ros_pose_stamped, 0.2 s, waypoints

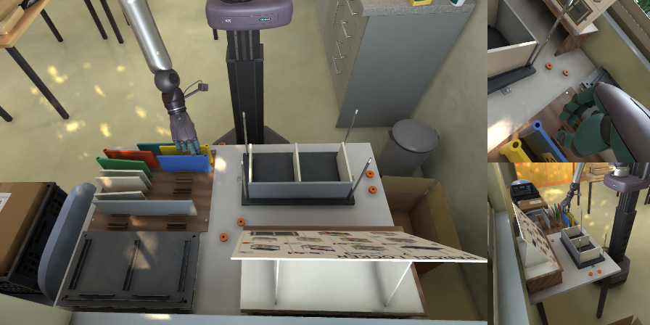R 466 -160 161, 1 0 -100, 93 36 1, 14, tips 15 33 124, 24 61 126, 7 61 126, -10 40 66, -21 39 60. Base. Camera 1058 71 917, -57 -6 -82, -3 100 -6
pose: {position: {x: 0.4658, y: -0.1600, z: 0.1612}, orientation: {x: 0.567, y: 0.824, z: 0.004, w: 0.004}}
gripper: {position: 0.0137}
thumb: {thumb_x: 0.0146, thumb_y: 0.0327, thumb_z: 0.1243}
index: {index_x: 0.0239, index_y: 0.0612, index_z: 0.1257}
middle: {middle_x: 0.0065, middle_y: 0.0615, middle_z: 0.1256}
ring: {ring_x: -0.0103, ring_y: 0.0404, ring_z: 0.0656}
little: {little_x: -0.0214, little_y: 0.0394, little_z: 0.0597}
base: {forward: 0.0000, left: 0.0000, turn_left: 0.000}

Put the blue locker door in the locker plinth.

pose: {position: {x: 0.4612, y: -0.1900, z: 0.1538}, orientation: {x: 0.653, y: 0.757, z: 0.004, w: 0.003}}
thumb: {thumb_x: 0.0146, thumb_y: 0.0325, thumb_z: 0.1243}
index: {index_x: 0.0238, index_y: 0.0613, index_z: 0.1257}
middle: {middle_x: 0.0065, middle_y: 0.0616, middle_z: 0.1255}
ring: {ring_x: -0.0104, ring_y: 0.0410, ring_z: 0.0649}
little: {little_x: -0.0210, little_y: 0.0394, little_z: 0.0597}
